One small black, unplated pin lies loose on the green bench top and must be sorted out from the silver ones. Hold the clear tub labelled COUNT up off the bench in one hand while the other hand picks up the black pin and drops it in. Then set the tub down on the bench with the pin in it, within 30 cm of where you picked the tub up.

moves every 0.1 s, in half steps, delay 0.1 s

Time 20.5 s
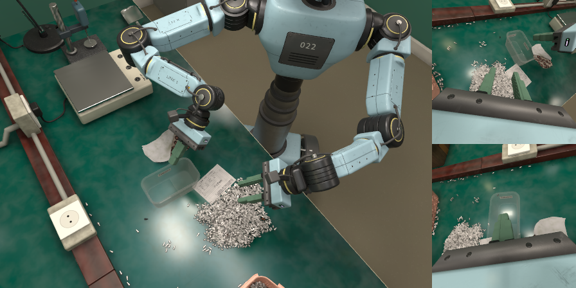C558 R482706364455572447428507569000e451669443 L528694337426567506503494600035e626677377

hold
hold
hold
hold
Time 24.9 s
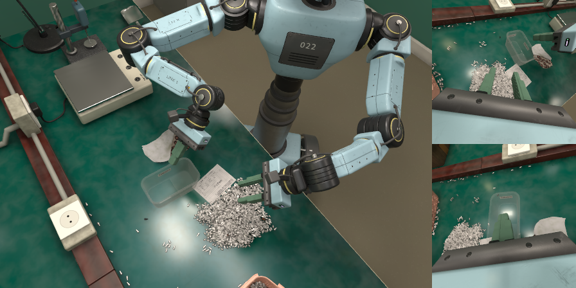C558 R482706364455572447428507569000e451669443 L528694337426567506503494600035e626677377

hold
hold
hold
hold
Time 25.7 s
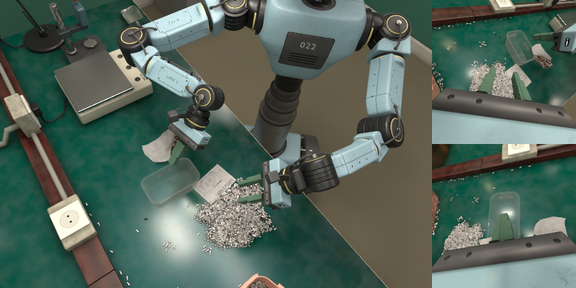C558 R482706364455572447428507569000e451669443 L528694337426567506503494600035e626677377

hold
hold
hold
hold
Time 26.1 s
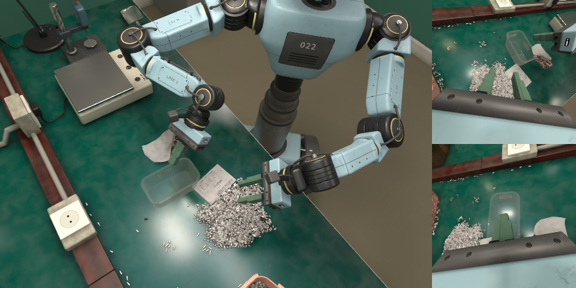C558 R482706364455572447428507569000e451669443 L528694337426567506503494600035e626677377

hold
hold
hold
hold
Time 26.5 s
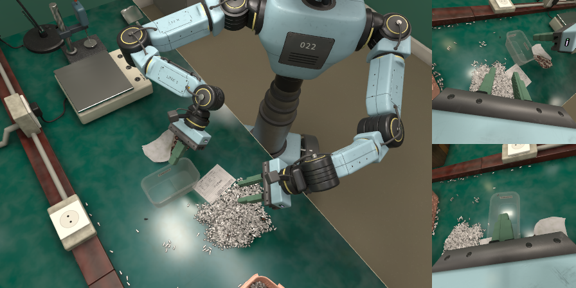C558 R482706364455572447428507569000e451669443 L528694337426567506503494600035e626677377

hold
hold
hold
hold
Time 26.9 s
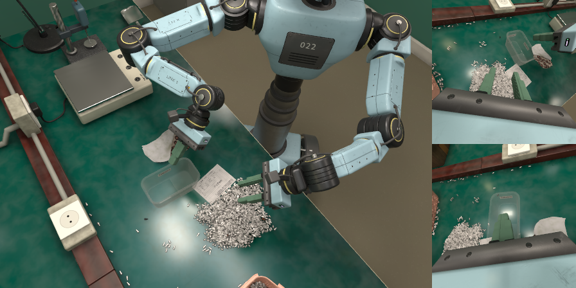C558 R482706364455572447428507569000e451669443 L528694337426567506503494600035e626677377

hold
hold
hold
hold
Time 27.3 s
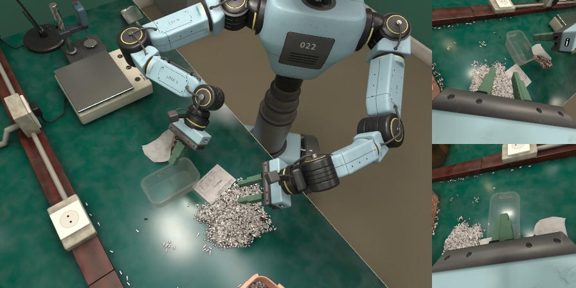C558 R482706364455572447428507569000e451669443 L528694337426567506503494600035e626677377

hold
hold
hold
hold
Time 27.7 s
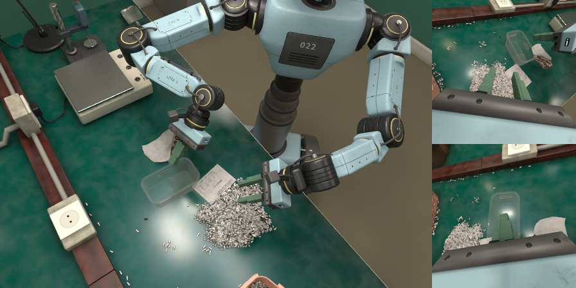C558 R482706364455572447428507569000e451669443 L528694337426567506503494600035e626677377

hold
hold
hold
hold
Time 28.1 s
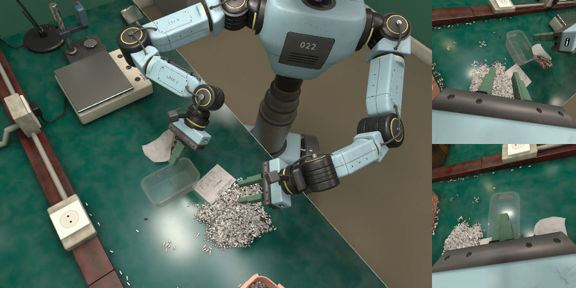C558 R482706364455572447428507569000e451669443 L528694337426567506503494600035e626677377

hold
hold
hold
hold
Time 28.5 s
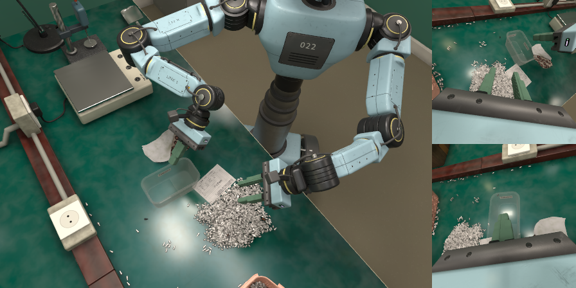C558 R482706364455572447428507569000e451669443 L528694337426567506503494600035e626677377

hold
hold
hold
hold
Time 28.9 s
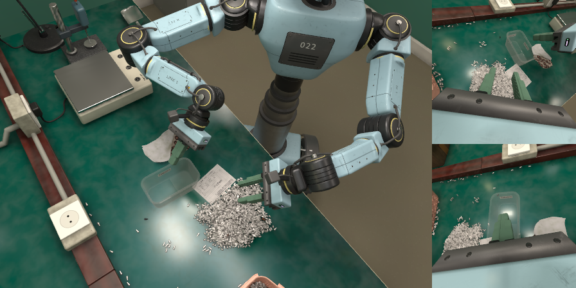C558 R482706364455572447428507569000e451669443 L528694337426567506503494600035e626677377

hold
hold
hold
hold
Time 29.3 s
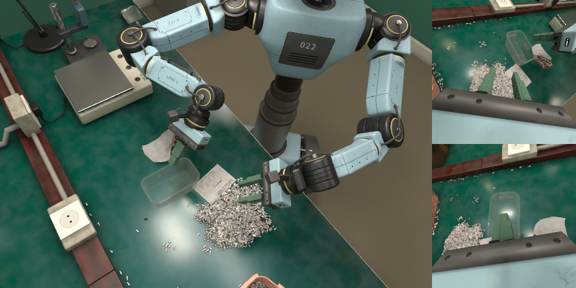C558 R482706364455572447428507569000e451669443 L528694337426567506503494600035e626677377

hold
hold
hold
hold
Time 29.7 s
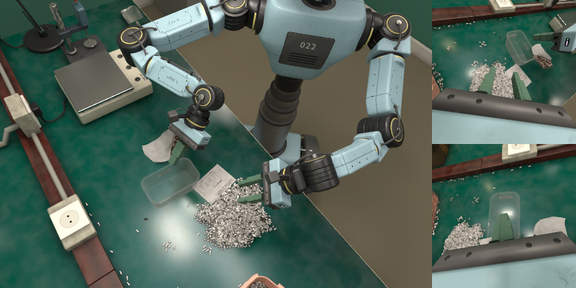C558 R482706364455572447428507569000e451669443 L528694337426567506503494600035e626677377

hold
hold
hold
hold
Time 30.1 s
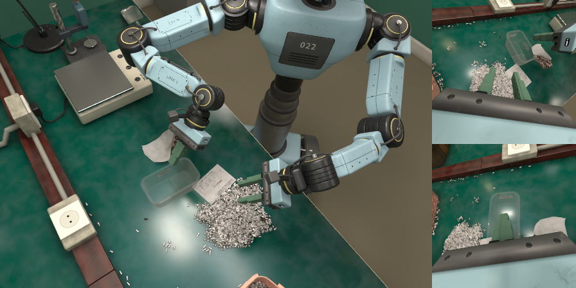C558 R482706364455572447428507569000e451669443 L528694337426567506503494600035e626677377

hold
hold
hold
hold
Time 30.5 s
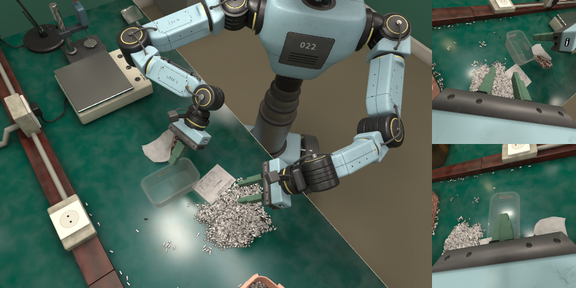C558 R482706364455572447428507569000e451669443 L528694337426567506503494600035e626677377

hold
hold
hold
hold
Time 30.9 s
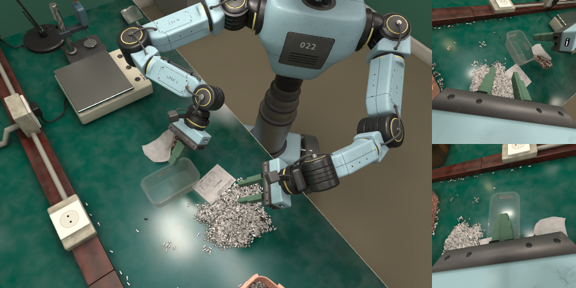C558 R482706364455572447428507569000e451669443 L528694337426567506503494600035e626677377

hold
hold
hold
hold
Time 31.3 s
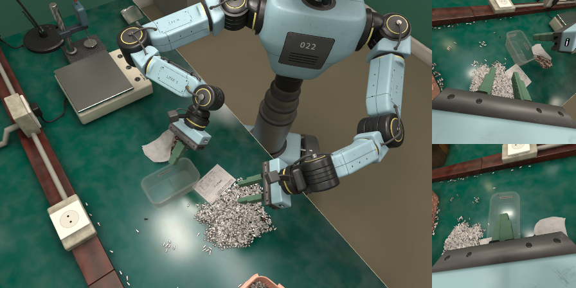C558 R482706364455572447428507569000e451669443 L528694337426567506503494600035e626677377

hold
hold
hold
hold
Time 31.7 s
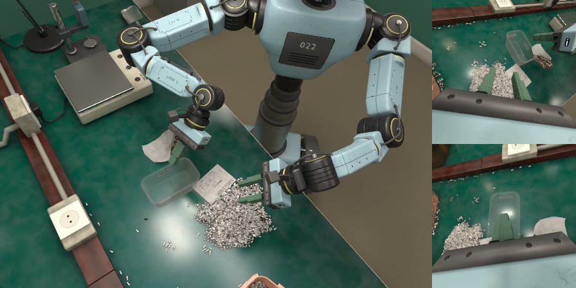C558 R482706364455572447428507569000e451669443 L528694337426567506503494600035e626677377

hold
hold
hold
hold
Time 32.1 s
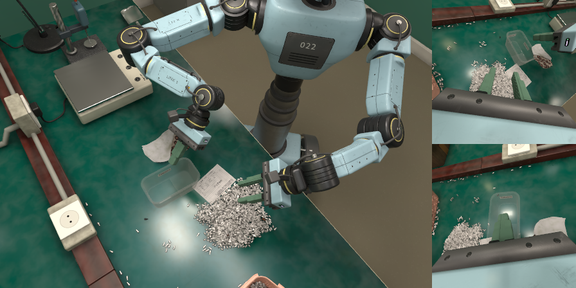C558 R482706364455572447428507569000e451669443 L528694337426567506503494600035e626677377

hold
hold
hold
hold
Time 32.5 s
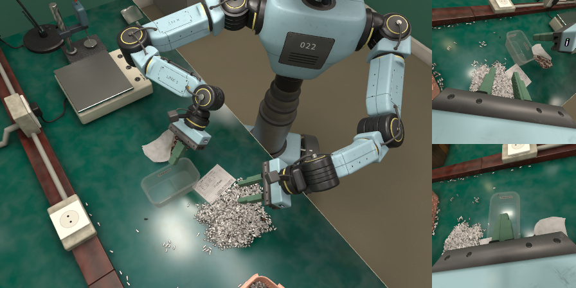C558 R482706364455572447428507569000e451669443 L528694337426567506503494600035e626677377

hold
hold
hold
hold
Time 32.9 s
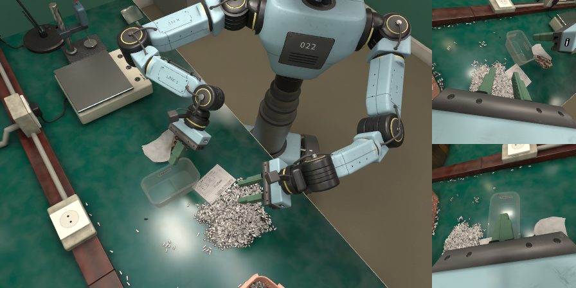C558 R482706364455572447428507569000e451669443 L528694337426567506503494600035e626677377

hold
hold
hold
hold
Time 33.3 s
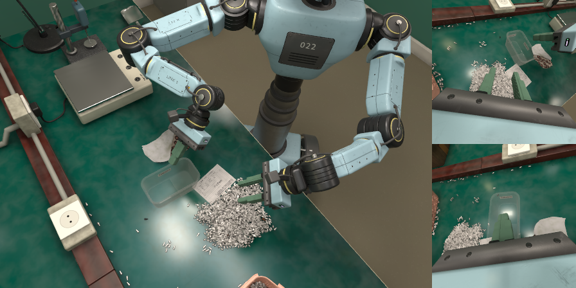C558 R482706364455572447428507569000e451669443 L528694337426567506503494600035e626677377

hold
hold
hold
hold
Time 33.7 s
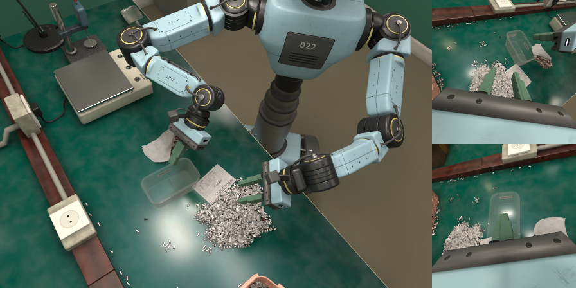C558 R482706364455572447428507569000e451669443 L528694337426567506503494600035e626677377

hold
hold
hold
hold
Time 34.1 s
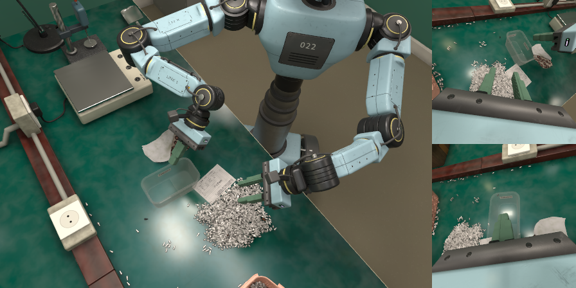C558 R482706364455572447428507569000e451669443 L528694337426567506503494600035e626677377

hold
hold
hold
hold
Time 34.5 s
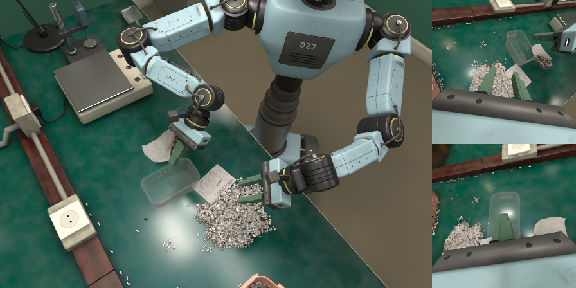C558 R482706364455572447428507569000e451669443 L528694337426567506503494600035e626677377

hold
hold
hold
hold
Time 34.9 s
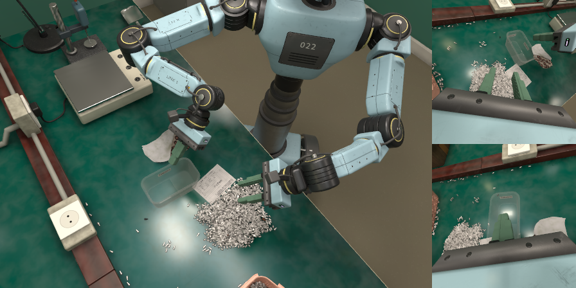C558 R482706364455572447428507569000e451669443 L528694337426567506503494600035e626677377

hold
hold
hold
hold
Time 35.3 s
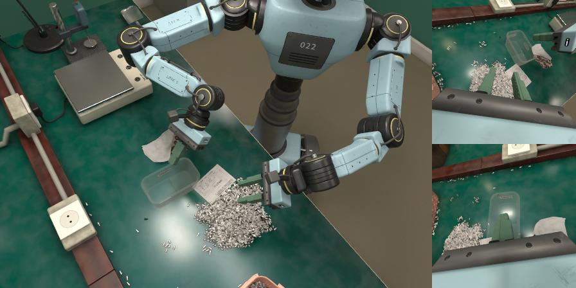C558 R482706364455572447428507569000e451669443 L528694337426567506503494600035e626677377

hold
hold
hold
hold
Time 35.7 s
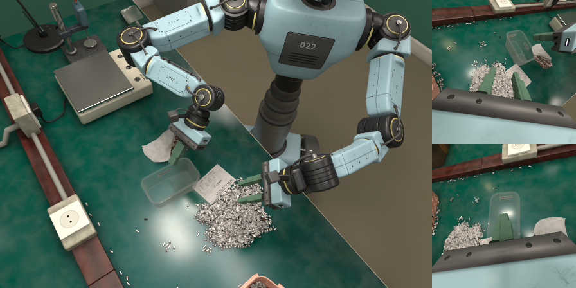C558 R482706364455572447428507569000e451669443 L528694337426567506503494600035e626677377

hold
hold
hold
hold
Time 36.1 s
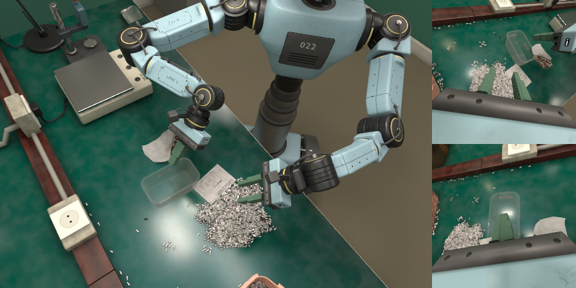C558 R482706364455572447428507569000e451669443 L528694337426567506503494600035e626677377

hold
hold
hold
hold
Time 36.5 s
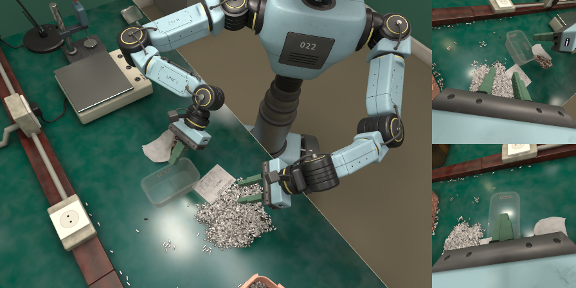C558 R482706364455572447428507569000e451669443 L528694337426567506503494600035e626677377

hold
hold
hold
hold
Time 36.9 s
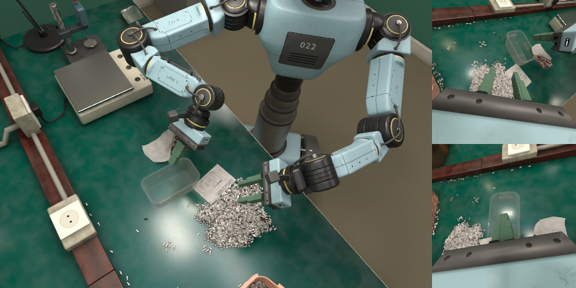C558 R482706364455572447428507569000e451669443 L528694337426567506503494600035e626677377

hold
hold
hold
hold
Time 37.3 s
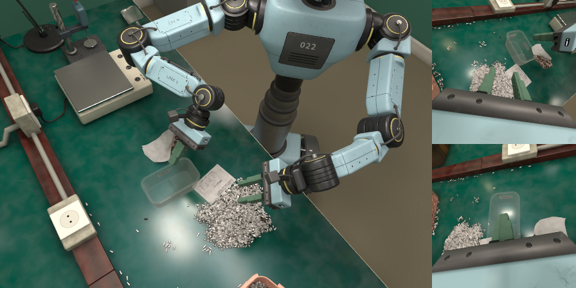C558 R482706364455572447428507569000e451669443 L528694337426567506503494600035e626677377

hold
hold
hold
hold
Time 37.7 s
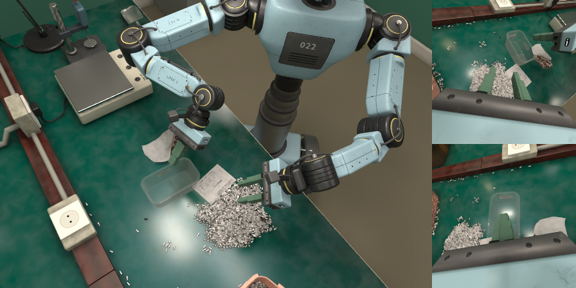C558 R482706364455572447428507569000e451669443 L528694337426567506503494600035e626677377

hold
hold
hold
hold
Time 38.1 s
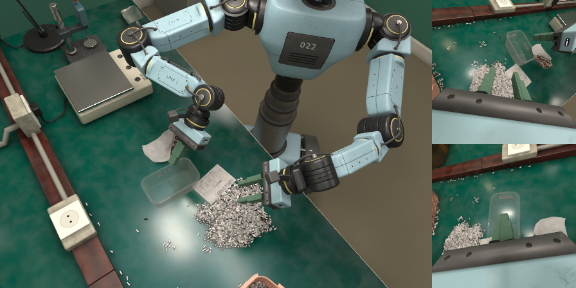C558 R482706364455572447428507569000e451669443 L528693337426567506503494600035e626677377

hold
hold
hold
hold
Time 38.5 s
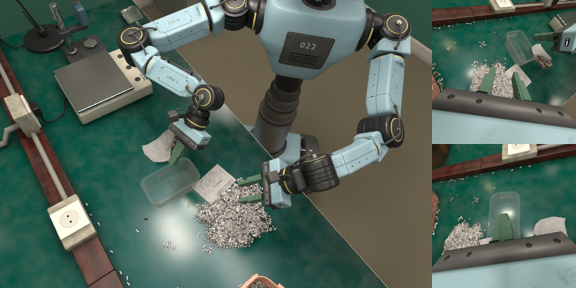C558 R482706364455572447428507569000e451669443 L528694337426567506503494600035e626677377

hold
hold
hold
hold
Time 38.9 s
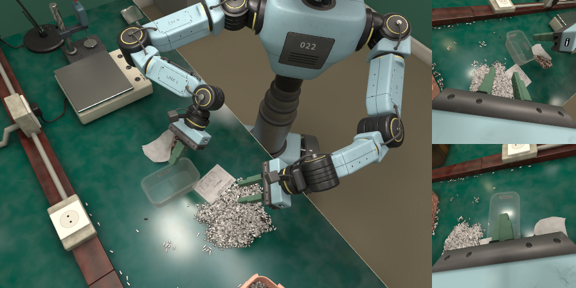C558 R482706364455572447428507569000e451669443 L528694337426567506503494600035e626677377

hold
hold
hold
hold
